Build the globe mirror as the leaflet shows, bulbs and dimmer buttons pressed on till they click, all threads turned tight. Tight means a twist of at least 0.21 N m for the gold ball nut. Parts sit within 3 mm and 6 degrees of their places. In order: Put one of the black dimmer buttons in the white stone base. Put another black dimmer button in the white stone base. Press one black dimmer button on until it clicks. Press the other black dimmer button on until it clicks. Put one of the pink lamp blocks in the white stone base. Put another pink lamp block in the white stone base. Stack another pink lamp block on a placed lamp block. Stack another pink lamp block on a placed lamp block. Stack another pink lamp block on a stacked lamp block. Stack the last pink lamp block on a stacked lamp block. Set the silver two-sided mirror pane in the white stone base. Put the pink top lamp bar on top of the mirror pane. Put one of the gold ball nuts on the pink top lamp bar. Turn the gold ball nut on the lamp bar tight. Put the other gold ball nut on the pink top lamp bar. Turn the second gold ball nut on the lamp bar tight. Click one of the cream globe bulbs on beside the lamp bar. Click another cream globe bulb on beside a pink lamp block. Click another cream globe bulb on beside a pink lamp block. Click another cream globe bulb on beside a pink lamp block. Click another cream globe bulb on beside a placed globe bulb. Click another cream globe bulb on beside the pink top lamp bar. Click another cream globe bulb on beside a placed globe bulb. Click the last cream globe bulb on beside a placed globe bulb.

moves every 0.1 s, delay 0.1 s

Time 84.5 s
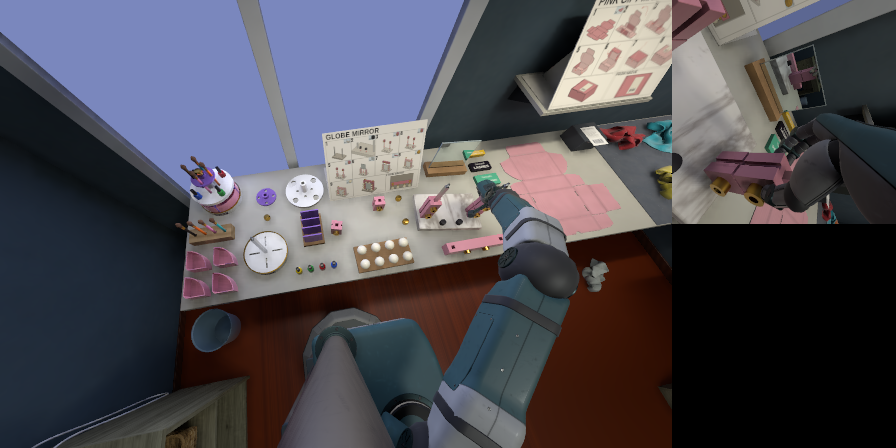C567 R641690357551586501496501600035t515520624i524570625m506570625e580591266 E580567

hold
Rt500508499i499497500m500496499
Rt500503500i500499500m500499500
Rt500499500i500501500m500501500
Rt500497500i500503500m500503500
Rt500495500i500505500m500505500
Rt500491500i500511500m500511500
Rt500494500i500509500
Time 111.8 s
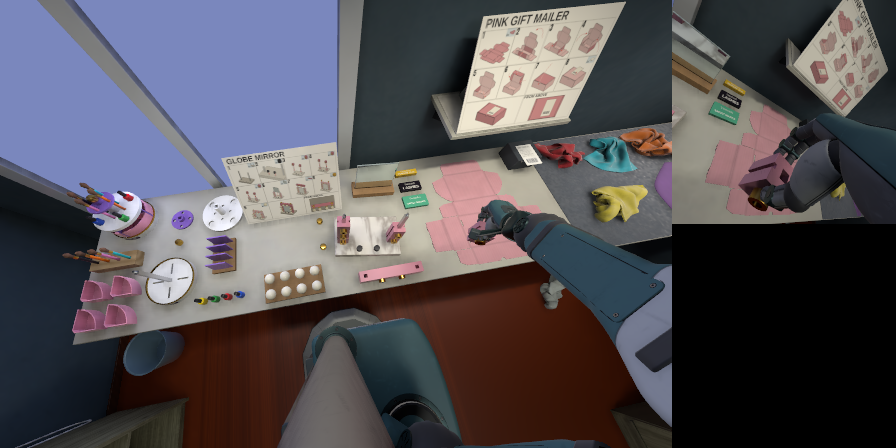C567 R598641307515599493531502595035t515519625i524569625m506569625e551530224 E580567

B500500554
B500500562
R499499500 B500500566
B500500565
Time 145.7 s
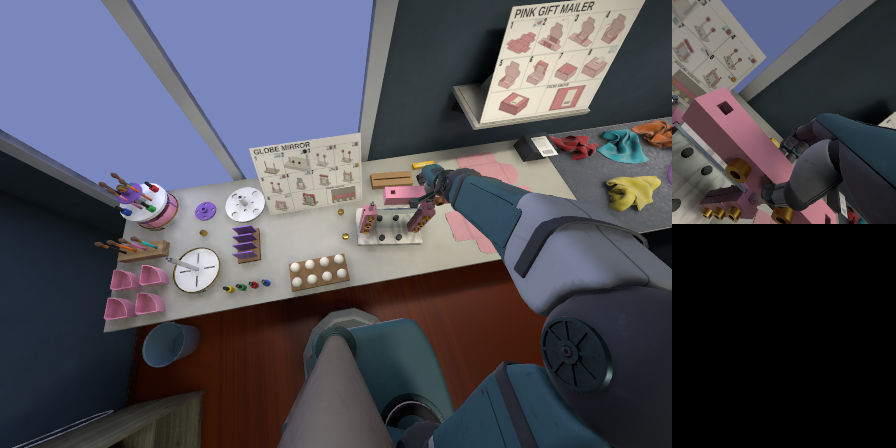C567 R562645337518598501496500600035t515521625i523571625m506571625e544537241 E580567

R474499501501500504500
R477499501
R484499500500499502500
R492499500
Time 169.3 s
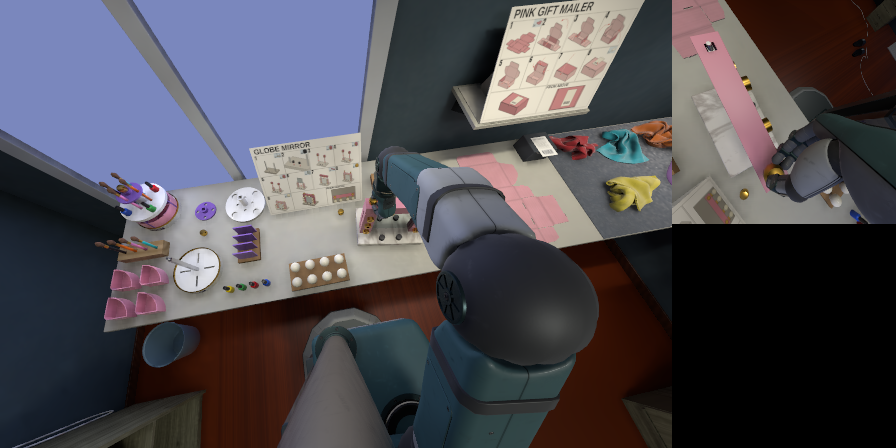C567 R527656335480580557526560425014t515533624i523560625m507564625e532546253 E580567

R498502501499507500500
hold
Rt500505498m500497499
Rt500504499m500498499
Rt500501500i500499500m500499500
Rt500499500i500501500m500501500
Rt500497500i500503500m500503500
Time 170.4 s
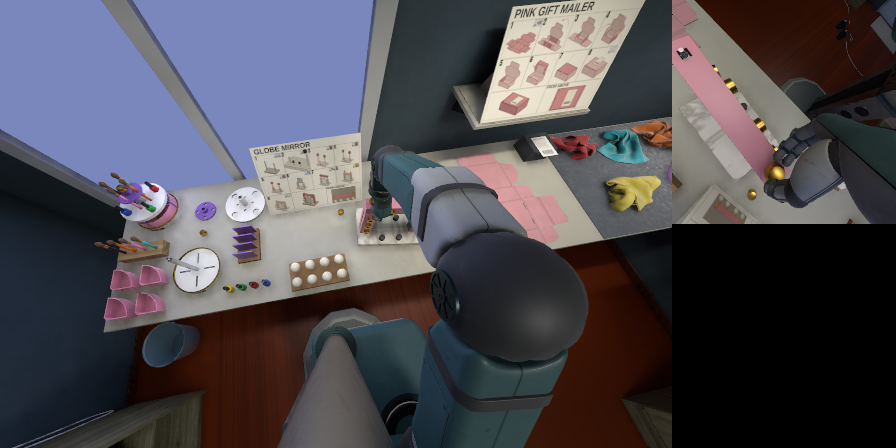C567 R527656335487580558518560422030t515525624i523569625m507571625e531546253 E580567

R500500499500498500500t500499500
R502499500500486500500
R504499501500472500500t500502500
R506498503500458500500
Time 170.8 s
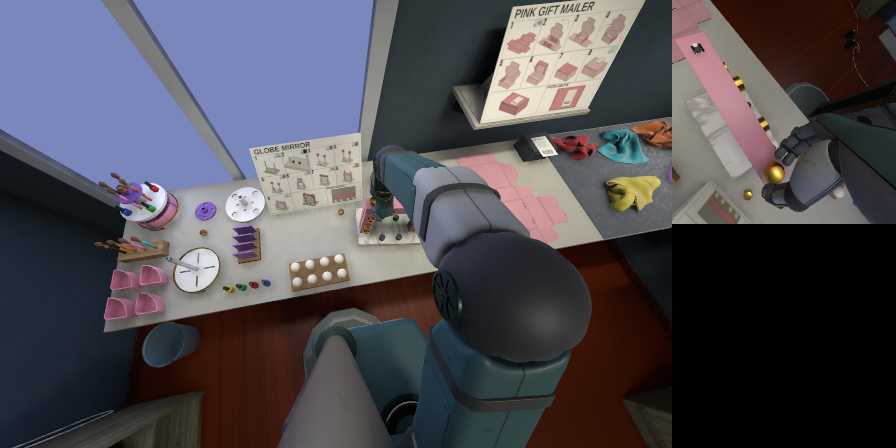C567 R527656335478580556529560425034t515522624i523571625m507571625e531546253 E580567

R506498504500449500500
R505498505500445500500
R503499507500444500500
R502500507500445500500
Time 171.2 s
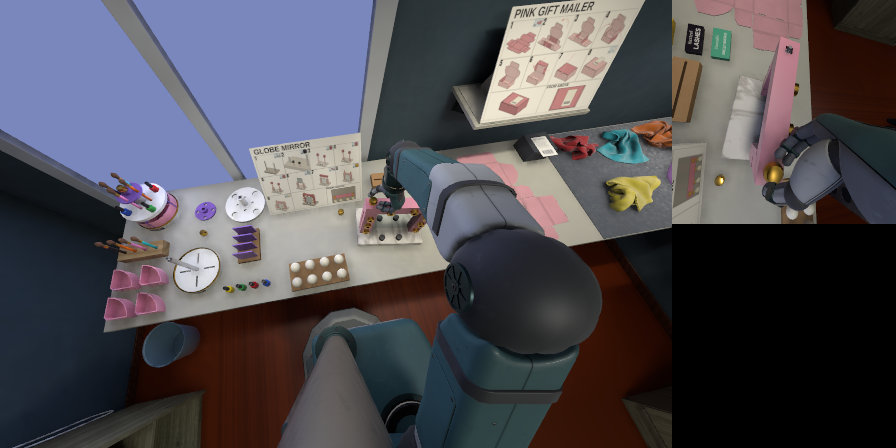C567 R528655336445580524573560466033t515523624i523571625m507571625e534547254 E580567

R501500507501445500500
R499500507501444500500
R497500507500444500500
R496500506500444500500
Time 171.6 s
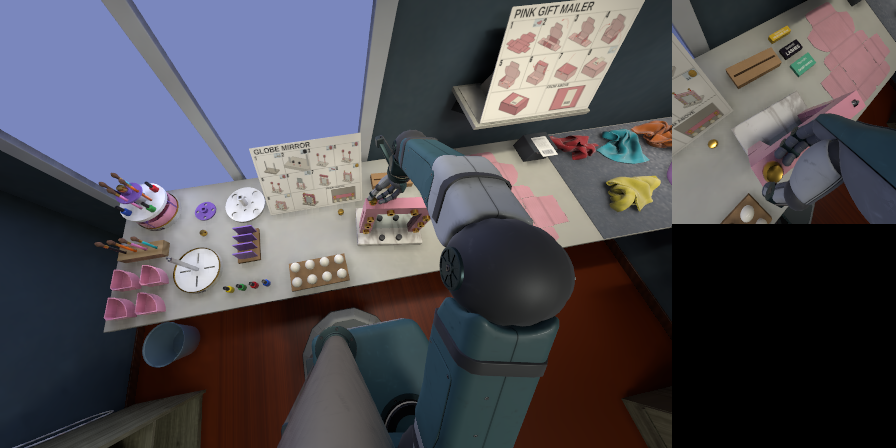C567 R528655337445580476573560532033t515523624i523571625m507571625e536552259 E580567

R495500505500444500500
R493500504500444500500
R492500502500444500500
R493500501500445500500
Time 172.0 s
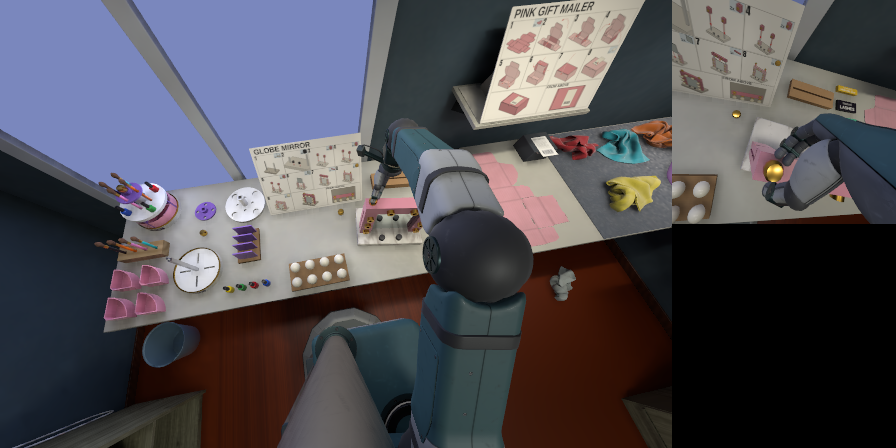C567 R527655338482579442524561576033t515523624i523571625m507571625e534558264 E580567

R493499499500445500500
R493499497500444500500
R493500496500444500500
R494500495500445500500
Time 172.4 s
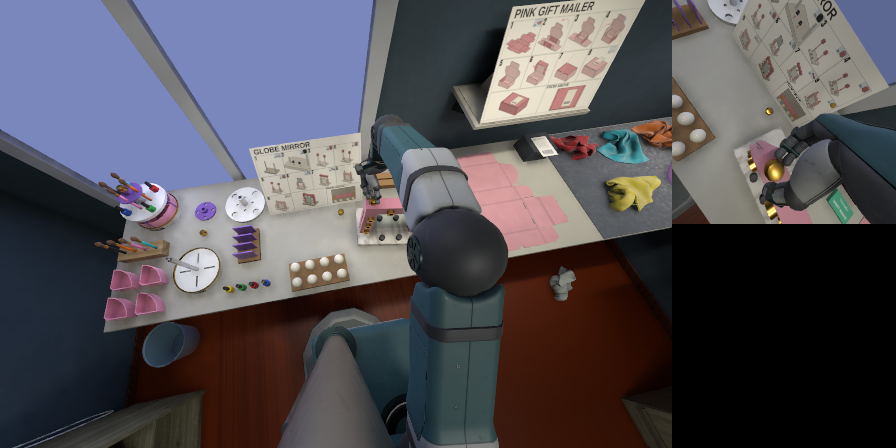C567 R526655337531580448459561568033t515523624i523571625m507571625e531560266 E580567

R496499494500445500500
R497499493500444500500
R498500492500444500500
R500500492500444500500
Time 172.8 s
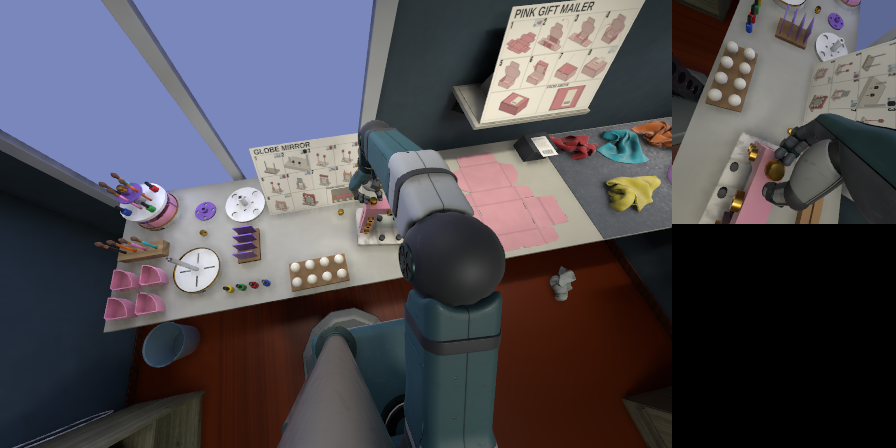C567 R525655336560580495420560507033t515523624i523571625m507571625e527556262 E580567

R501500492500445500500
R503500493500445500500
R505500494499444500500
R506500494499444500500
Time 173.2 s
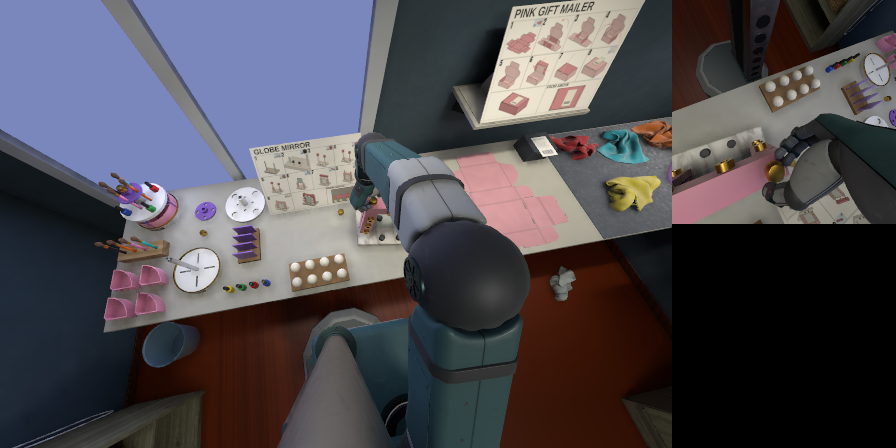C567 R526655335544580541442560445033t515523624i523571625m507571625e527550257 E580567

R506501496500446500500
R505502497500454500500
R504501499500464500500
R503501500500480500500
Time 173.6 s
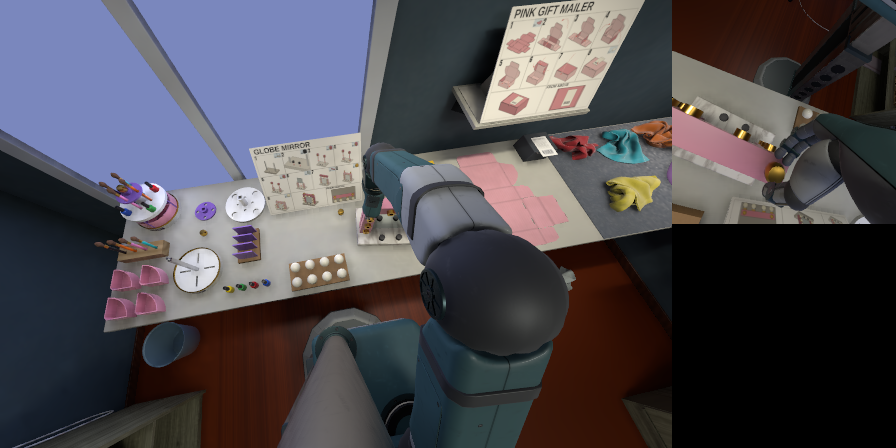C567 R526656335507580560491560421033t515523624i523571625m507571625e529547254 E580567

hold
R500499500500499500500
hold
hold
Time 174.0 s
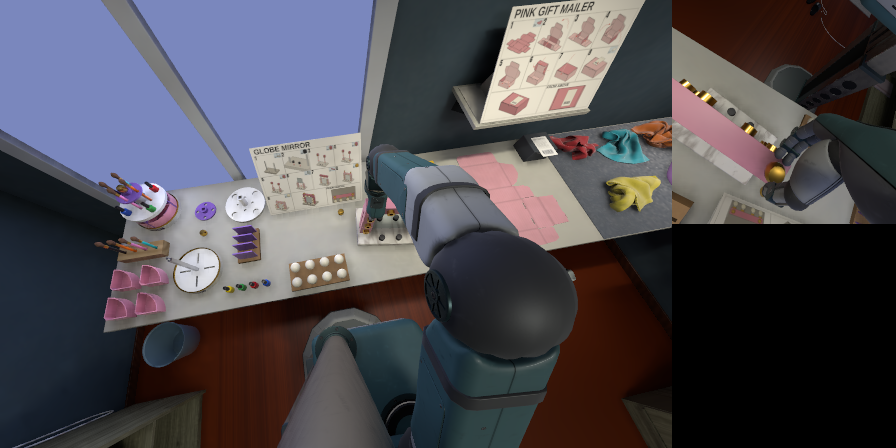C567 R527656335503580560496560420033t515523624i523571625m507571625e529547253 E580567

Rt500504500i500497500m500495500
hold
Rt500504500m500495500
Rt500503500i500497500m500495500
Rt500503500i500497501m499500500
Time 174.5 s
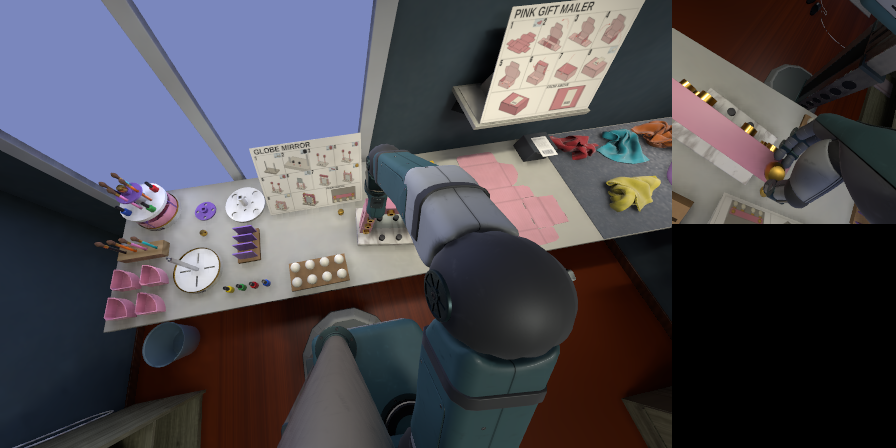C567 R527656335503580560496560420025t515527624i523568625m507567626e529547253 E580567

R500500500t500503500
Rt500504500i500496500
Ri500494500
Rt500503500i500499500
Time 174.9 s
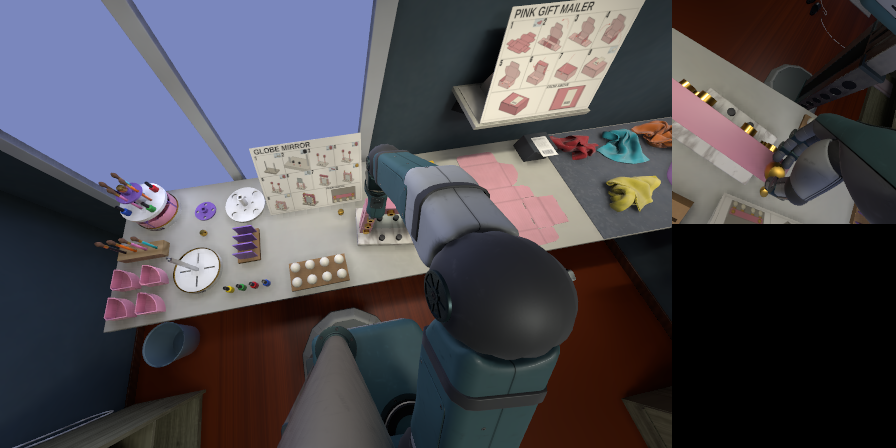C567 R527656334503580560496560420019t515531624i524563626m506567625e529546253 E580567

Rt500503499i500498499m500498499
Rt500506498i500497498m500496499
Rt500504499
R500500500500503500500t500504499i499496499
R498501501500514500500m500497499
R496502502500528500500
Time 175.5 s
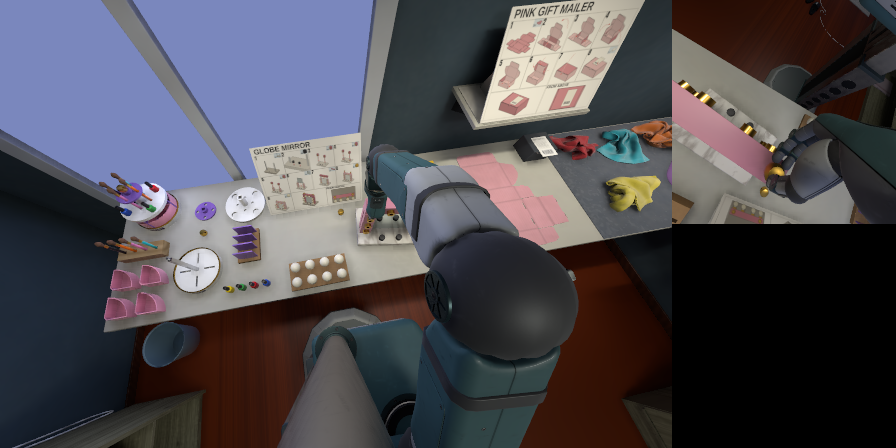C567 R527656334504580560494560420015t515533624i524562625m506565625e529547253 E580567

R494502503500542500500t501503499
R494502505500551500500
R494502507500555500500
R496502508500556500500
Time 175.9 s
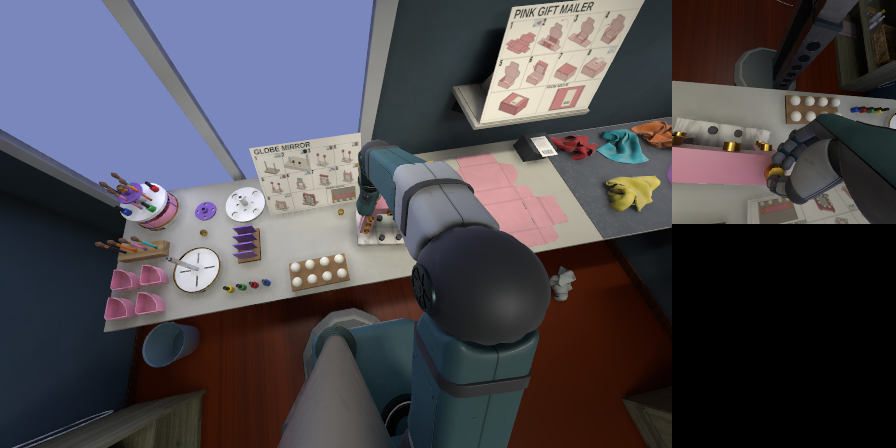C567 R525656335541580544445560442015t515533623i523562625m506565625e527551258 E580567

R498502509500557500500
R500502509500557500500t502503499
R502502509501556500500
R504502508501556500500
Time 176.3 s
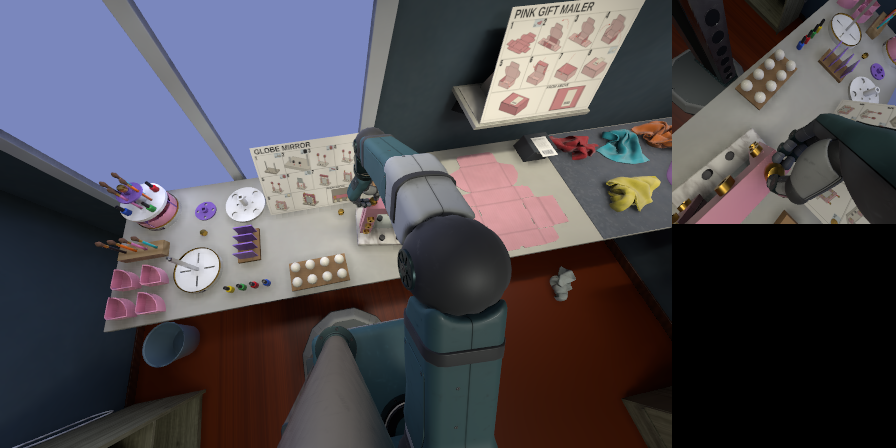C567 R525656336560580504420560494015t515533623i523562625m506565625e526556262 E580567

R506502507500557500500
R507502506500557500500
R509502504500556500500
R509502503500556500500
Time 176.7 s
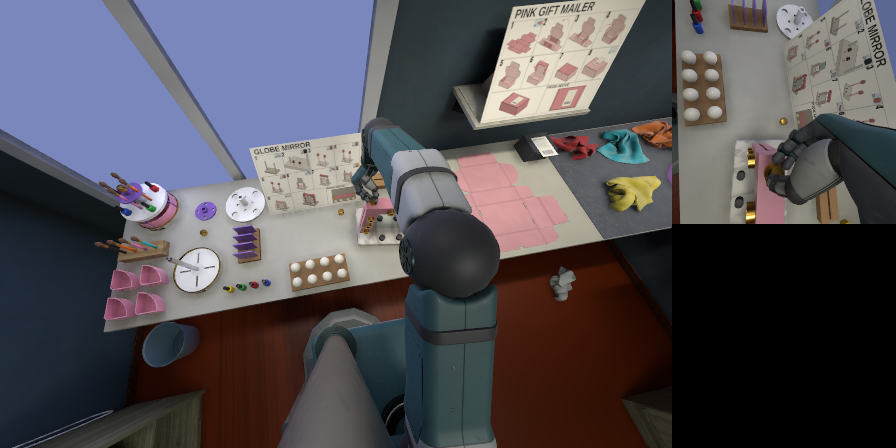C567 R525656337543580458443560556015t516533623i524562625m506565625e529560265 E580567

R510502501500556500500
R510502499500556500500
R510501497500557500500
R509501495500557500500
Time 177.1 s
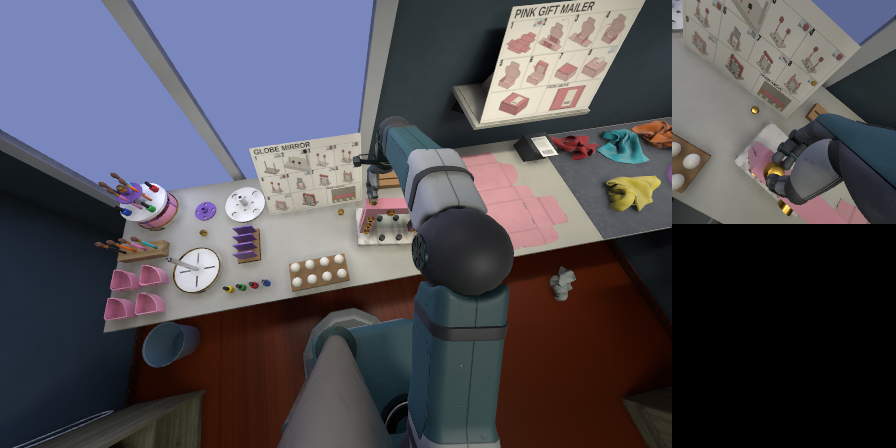C567 R527656338491580440512560579015t516533623i524562625m506564625e534559265 E580567

R508502493500556500500
R507501492500556500500t499503500
R505501491499556500500
R503502491499557500500
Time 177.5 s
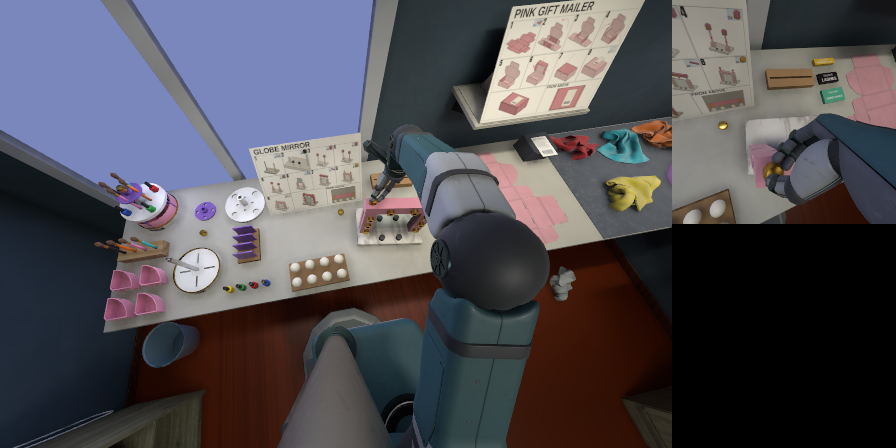C567 R528656338453580463562560550015t516533623i524562625m506564625e536555261 E580567

R501502490500556500500
R499501490500556500500
R497502491499556500500
R495502492499556500500
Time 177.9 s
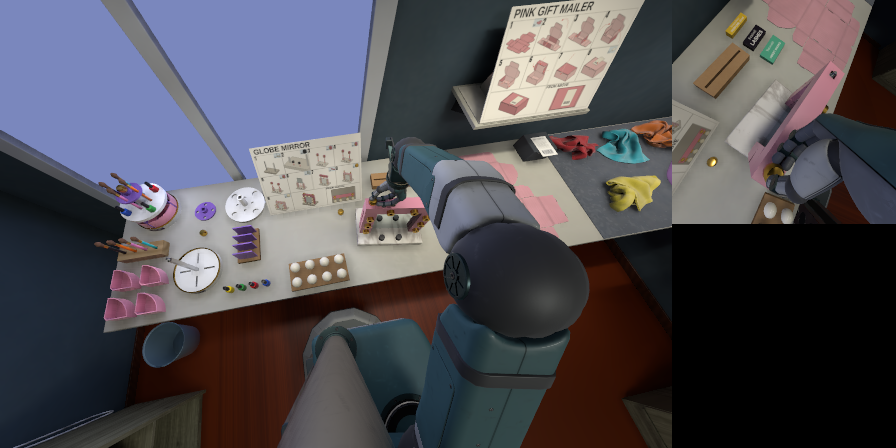C567 R528656336442580517577560479015t515533624i523561625m506564625e535548255 E580567

R494502493499556500500
R493502495499555500500
R493501497499547500500t502504499i500499500
R494502498500536500500
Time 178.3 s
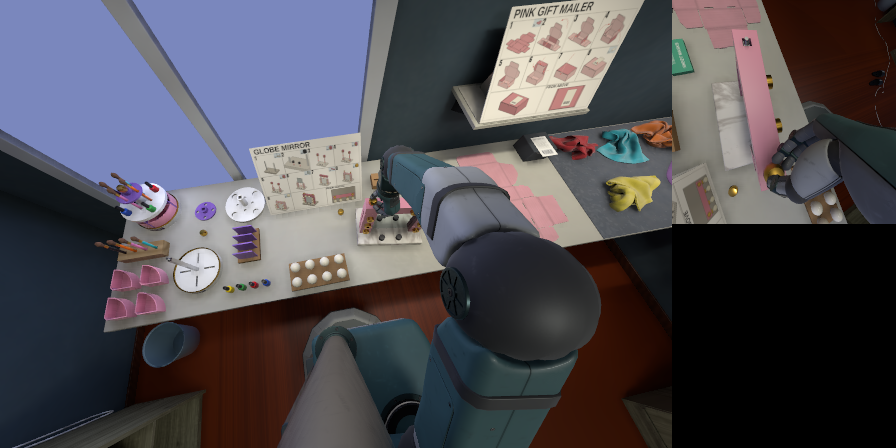C567 R528656335468580551543560433015t514533624i523561625m506564624e532546253 E580567

R496502500500521500500
hold
hold
hold
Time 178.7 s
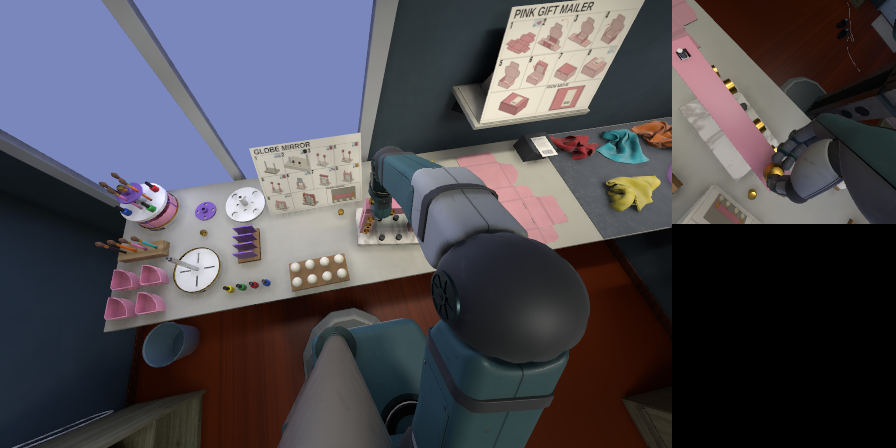C567 R527656335487580559517560422014t515533624i524562625m506564625e531546253 E580567

Rt501501500i500499500m500499500
Rt499500500i500499500m500499500
Rt500498500i500502500m500502500
Rt500496500i500505500m500505500
Rt500491500i500509500m500508500
R500501500t501490501i500508500m500504501
Rt501491500i500504500
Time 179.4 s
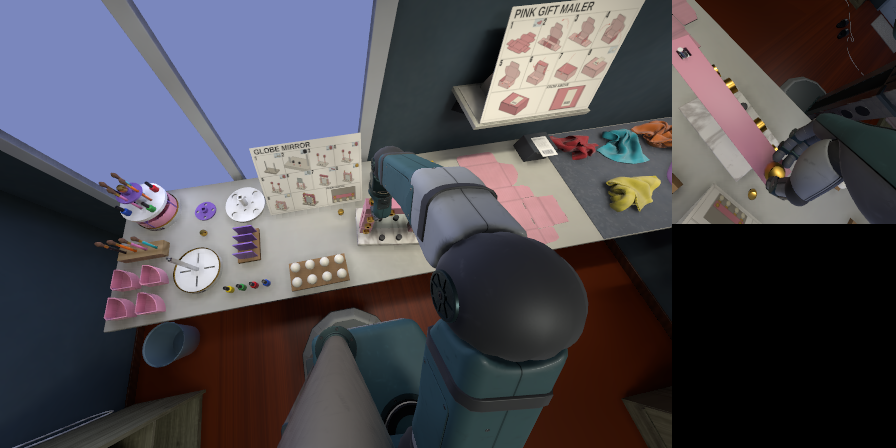C567 R527656335487580559517560422027t515527624i524568625m506570625e531546253 E580567

Rt500497500
R501500500500493500500i500502500
R503499501500479500500
R505499502500465500500
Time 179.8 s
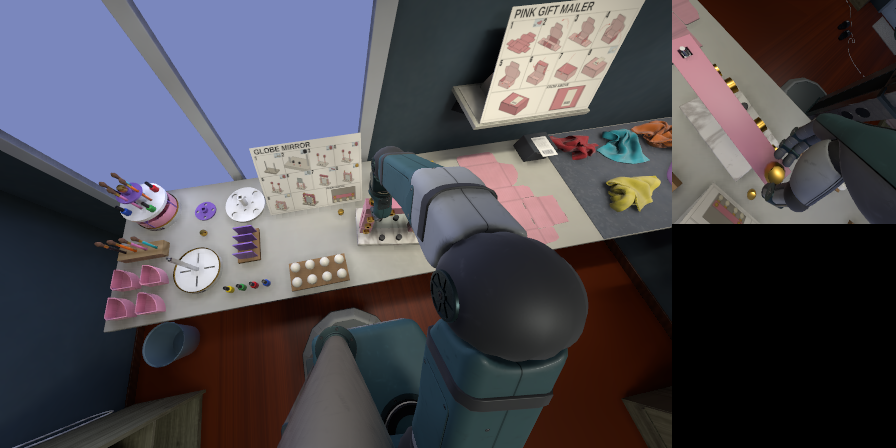C567 R527656335484580558521560423033t515522624i524570625m506570625e531546253 E580567

R506498503500453500500i500501501
R505498505500446500500
R504499506500444500500i500499500
R503500507500444500500
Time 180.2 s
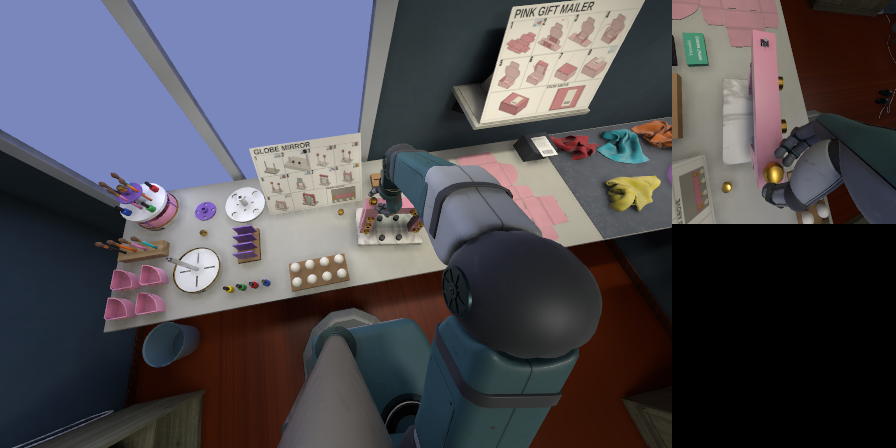C567 R528655336448580531569560459034t515522624i524572626m506570626e534548255 E580567

R502500507500445500500
R500499508501444500500
R498499507501444500500
R496500506500444500500
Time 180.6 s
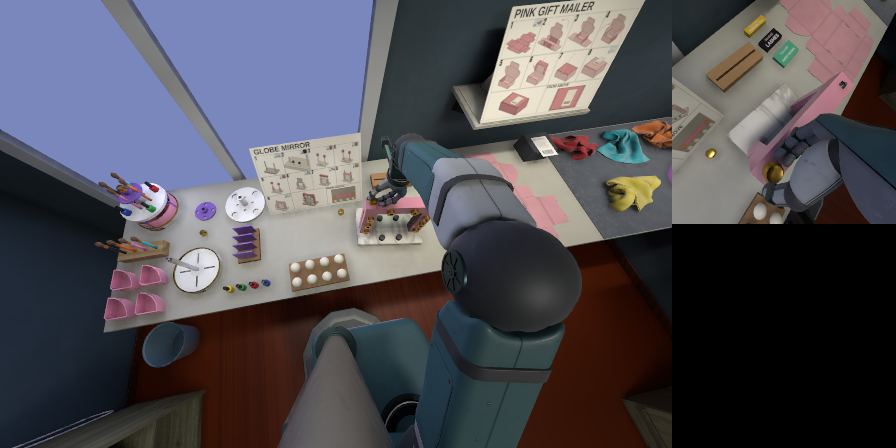C567 R528655337443580482576560524033t515522624i524570625m506570626e536553260 E580567

R495500506500444500500
R494500505500445500500
R493500503500445500500
R493500501500444500500
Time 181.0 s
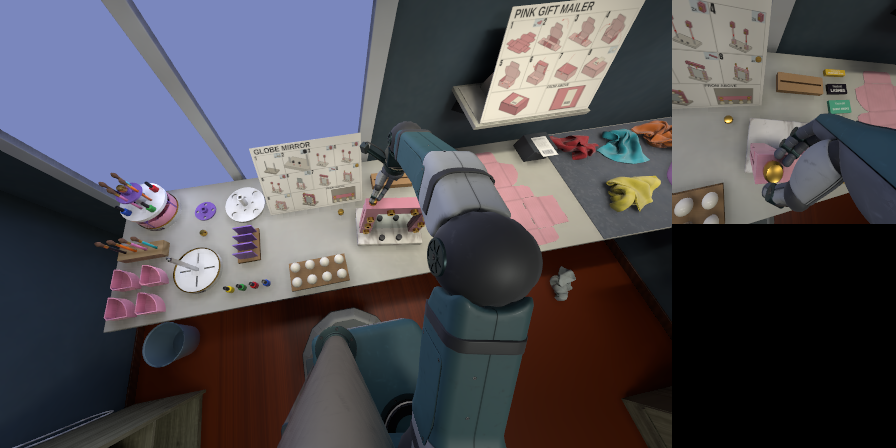C567 R527655338470580448540561569033t515522624i524570625m506570626e535557263 E580567

R493499500500444500500
R493500498500444500500
R493500497500444500500
R494499496500445500500
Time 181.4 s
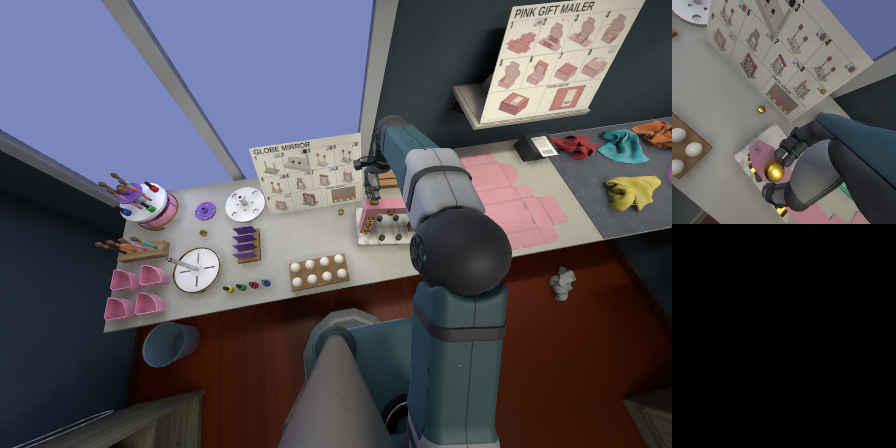C567 R526655338519580442475561575033t515522624i524570625m506570626e531561266 E580567

R495499494500445500500
R496500493500444500500
R497500492500444500500
R499499493500444500500
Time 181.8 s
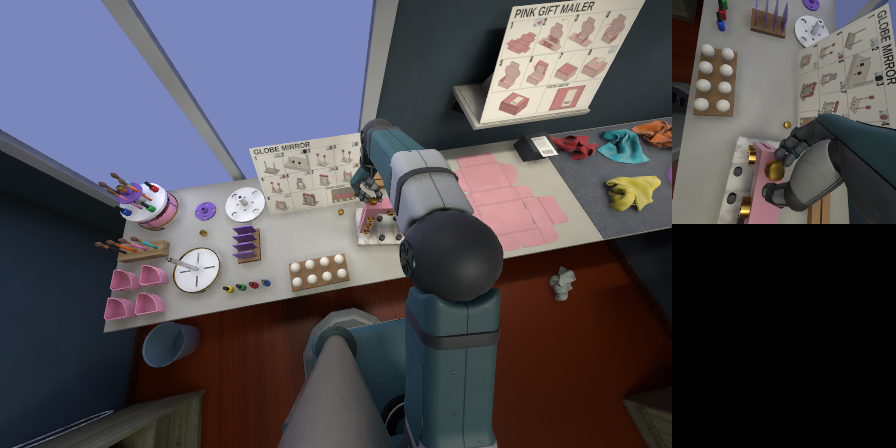C567 R525655337555580476427560531033t515522624i524570625m506570626e527558264 E580567

R500499492500444500500
R502500492500445500500
R504500493500445500500
R505500494499444500500
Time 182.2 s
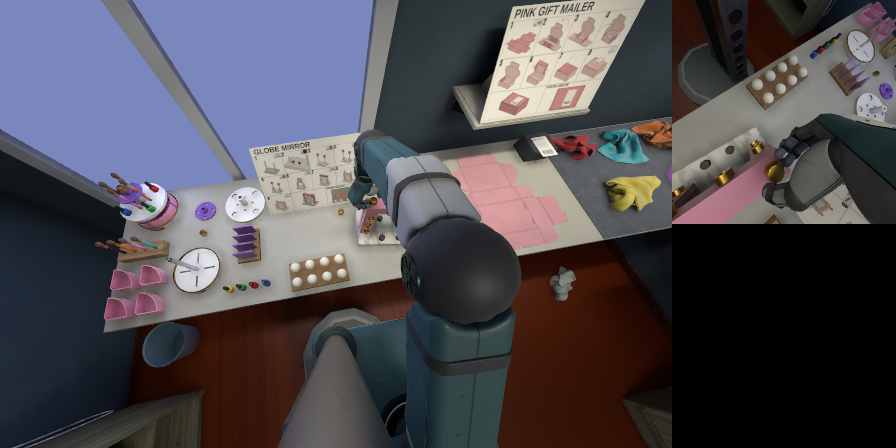C567 R525655335551580532432560459033t515522624i524570625m506570626e527551257 E580567

R506501495499444500500
R506502497500450500500
R506502498500459500500
R504501499500472500500
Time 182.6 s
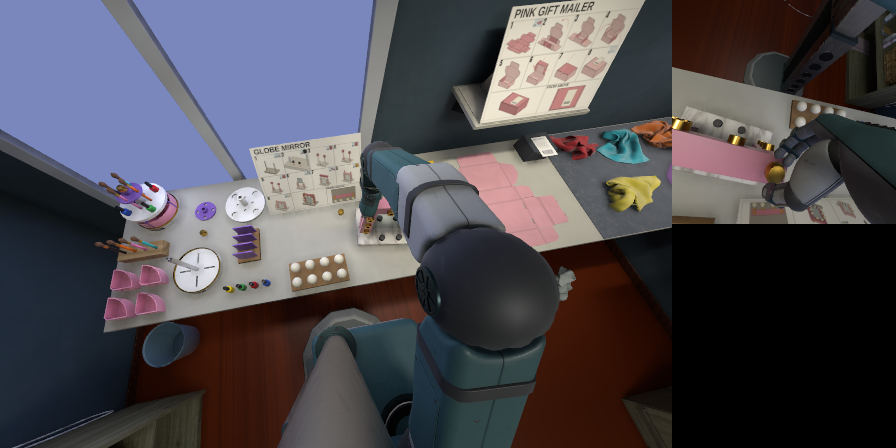C567 R526656335514580558481560422033t515522624i524570625m506570626e529547254 E580567

R501500500500487500500
R500500500
hold
hold
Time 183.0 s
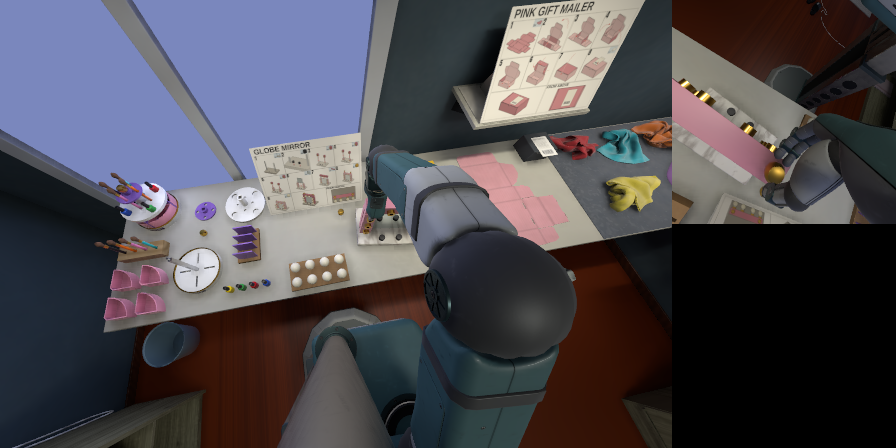C567 R527656334503580560496560420033t515522624i524570625m506570626e529547254 E580567

Rt500504500i500496500m500495499
hold
Rt500504500i500495500m500495500
Rt500503500i500495500m500496500
Rt500503500i500495500m500501500
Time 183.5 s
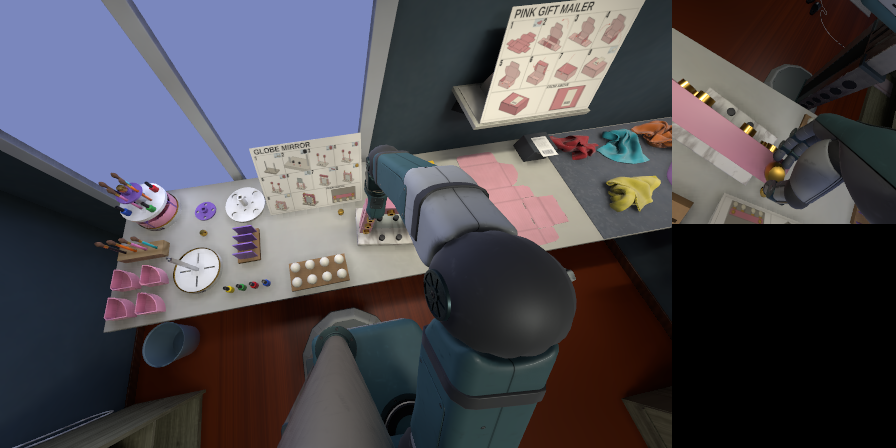C567 R527656334503580560496560420025t515526624i524566625m506566625e529547254 E580567

Rt500503500i500495500
Rt500503500i501500500
Rt500504500i500500499
hold
Rt500501500i499497500m500499500
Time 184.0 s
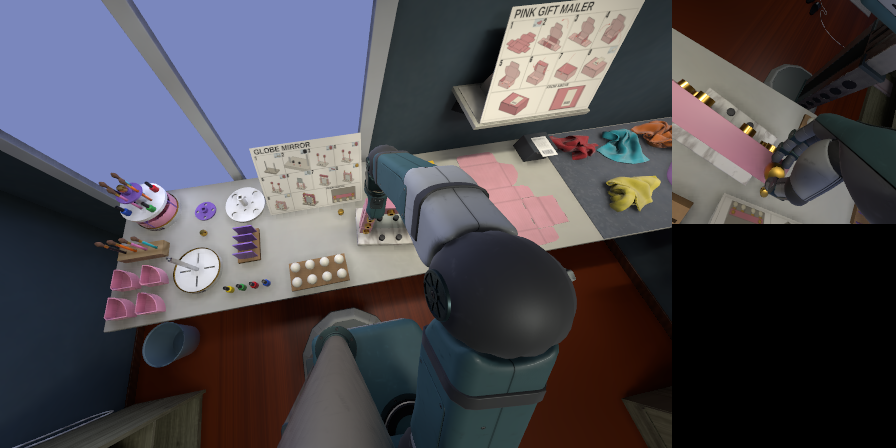C567 R527656334503580560496560420019t515531624i524563626m506566625e529547254 E580567

Rt500504498i499495499m500497499
hold
R499500501500508500500t500505499i499495499
R497500501500521500500m500498500
R495501502500535500500t501503500
R494502504500547500500
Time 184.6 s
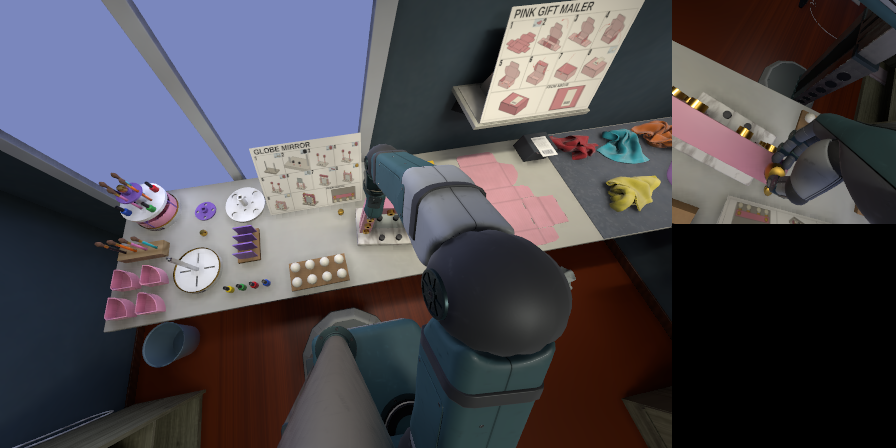C567 R526656335516580558478560423015t515533623i524562626m506565625e528548255 E580567

R494502506500554500500
R495502508500556500500
R497502509500557500500
R499502509500557500500m500497499
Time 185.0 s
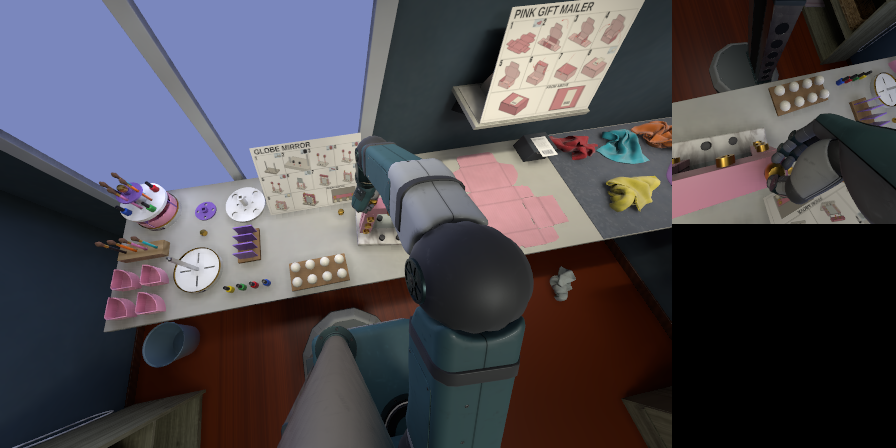C567 R525656335550580534434560454015t515533624i524561626m506566625e526552259 E580567

R501502509501556500500
R503502509501556500500
R505501508500557500500
R507502507500557500500
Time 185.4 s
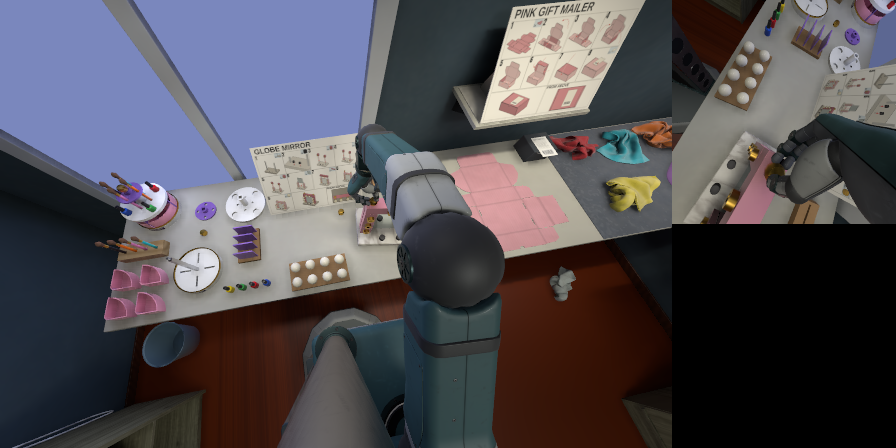C567 R525656337559580485423560519015t515533624i524561626m506565625e527558263 E580567

R508502506500556500500
R509501504500556500500
R510502502501556500500
R511502500501557500500
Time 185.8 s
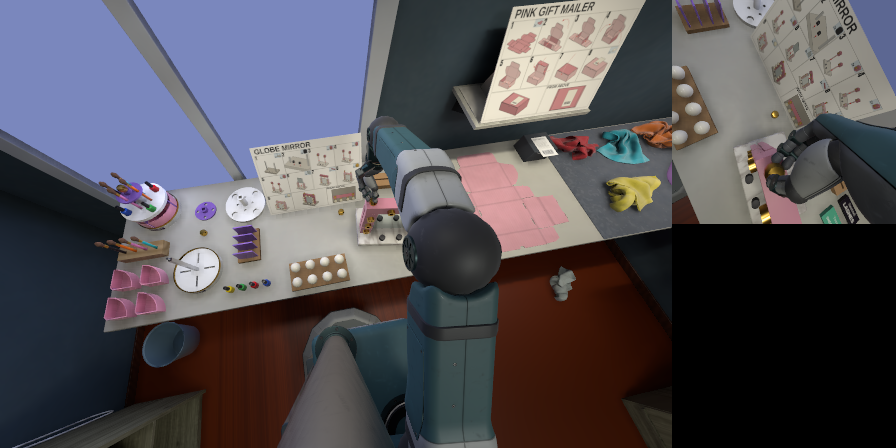C567 R525656338528579446463561570015t515533624i524562626m506565625e530561266 E580567

R510501498500557500500
R510502496499556500500
R509502494500556500500
R508501493500556500500
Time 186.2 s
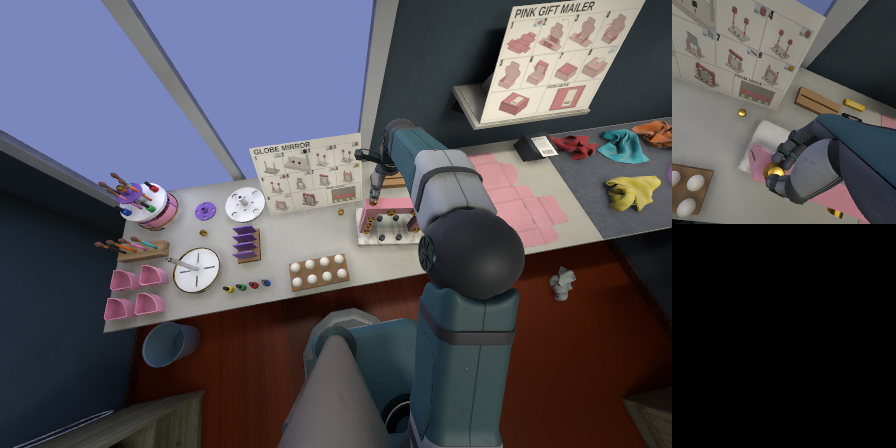C567 R527656338479580444529560574015t516533624i524561626m506564625e534559264 E580567

R506501491500557500500
R504501491499557500500
R502501490499556500500
R501502490500556500500
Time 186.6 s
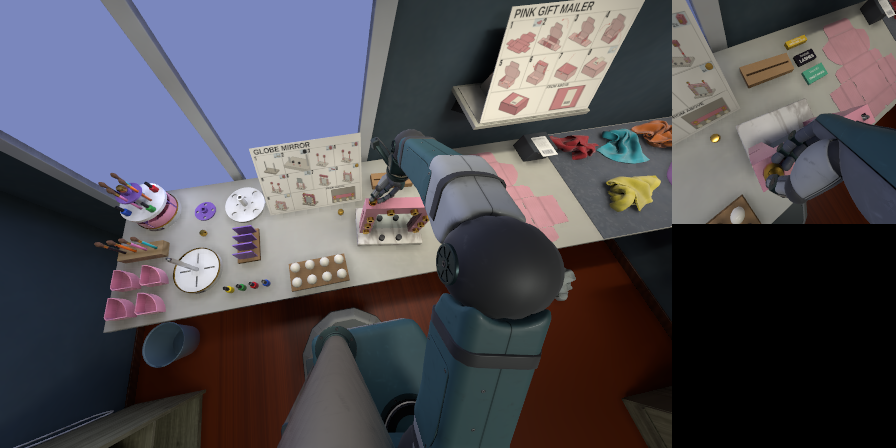C567 R528656337442580485577560520015t515533624i524561626m506564624e536551258 E580567

R499501490500556500500
R496501491499556500500
R495501492499556500500t500504499i500496499
R493501494499556500500
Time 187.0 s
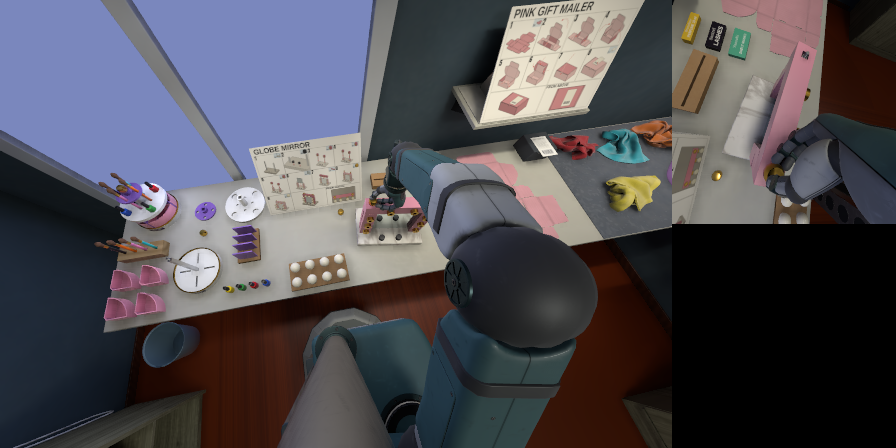C567 R528656335450580534566560455015t515532624i524561625m506564624e533547254 E580567

R493501496499551500500
R494501497500542500500
R495501499500528500500
R497501500500512500500
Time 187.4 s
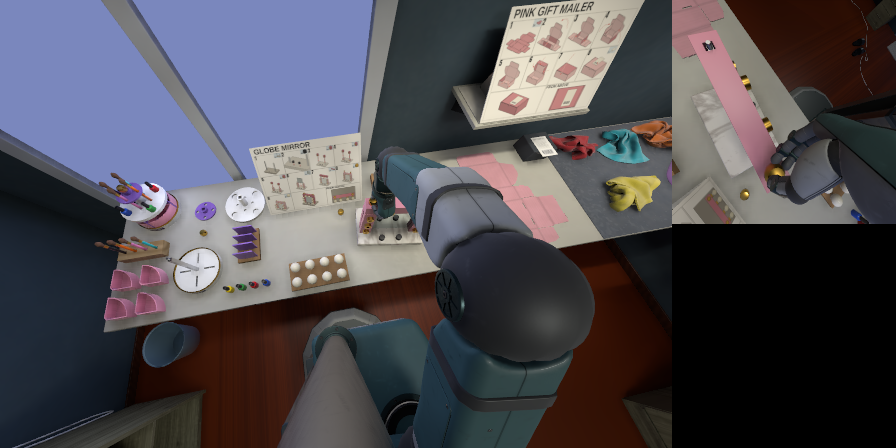C567 R527656334483580558522560423014t514533624i524560625m506564624e531546253 E580567

R499501501500503500500
hold
hold
Rt501502500i500498500
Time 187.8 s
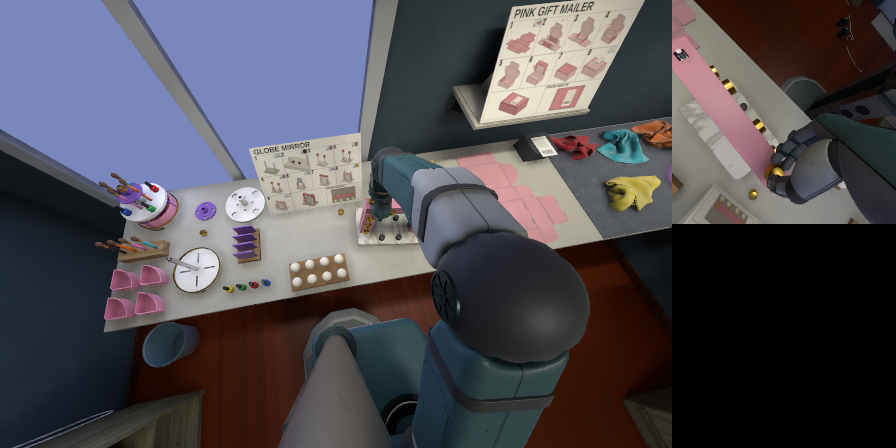C567 R527656334487580559517560422014t514533624i525560626m506564624e530546253 E580567

Rt499500500i500499500m500499500
Rt500498500i500502500m500502500
Rt500496500i500505500m500505500
Rt500490500i501512499m500510500
Rt501488500i500513499m500506500
Ri499507500m500503501
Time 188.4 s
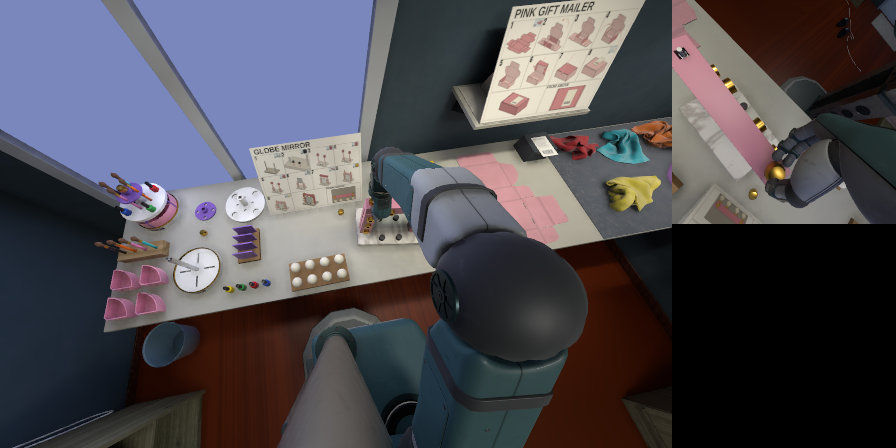C567 R527656335487580559517560422028t514526624i525568625m506571624e531546253 E580567

Rt501497501i499505501
R501500500499493500500i499505501
R503498501499480500500
R505496502500466500500t500501500
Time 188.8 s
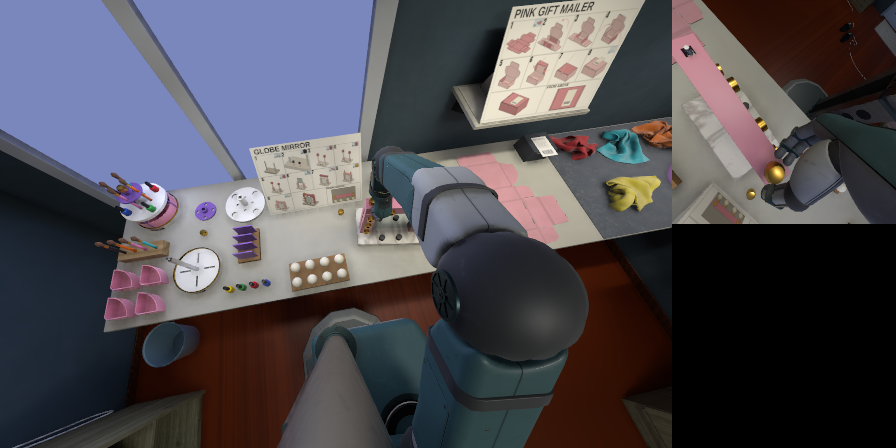C567 R527656335479580556528560425036t515521625i523572625m506572625e531546253 E580567

R506495503501455500500i500504501
R505496504500449500500i500500501
R504498505500448500500i500498500
R503499506500448500500
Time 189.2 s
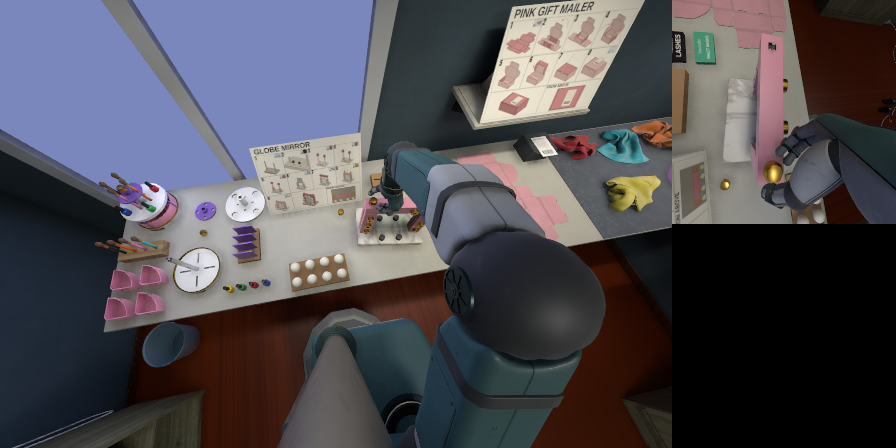C567 R528654336450580533567560456037t515521625i523575626m506572625e534546253 E580567

R502499507500448500500i500498500
R500500506504448499500
R499500505510449498500
R498500502514450495500
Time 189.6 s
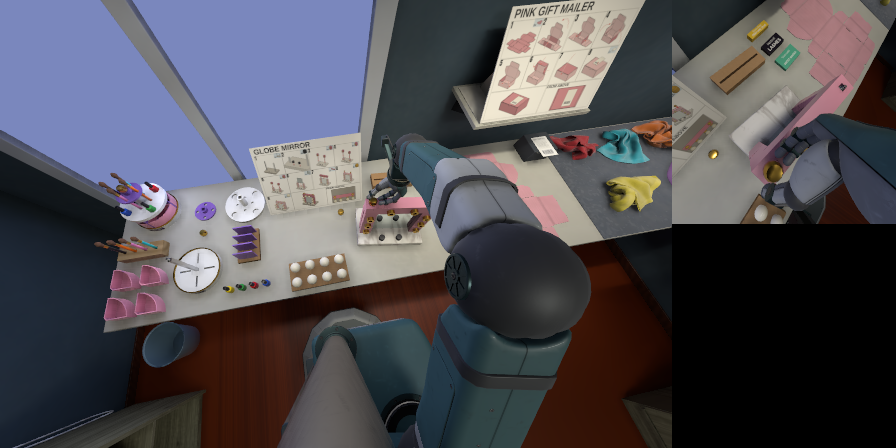C567 R528654337441580491578559518036t515521624i523573626m506572625e536549256 E580567

R496499501517451493500
R495498500518452490500
R495499500518453487500
R494499499518453484500
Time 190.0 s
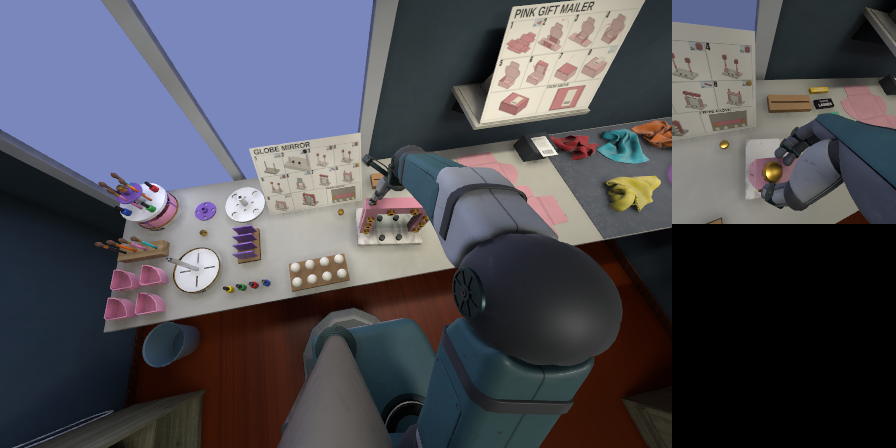C567 R528654337465591476546538580036t515521624i523572626m506572625e535546253 E580567

R493499497518454481500
R494500496518456479500
R494501495518458476500
R494503495519459474500
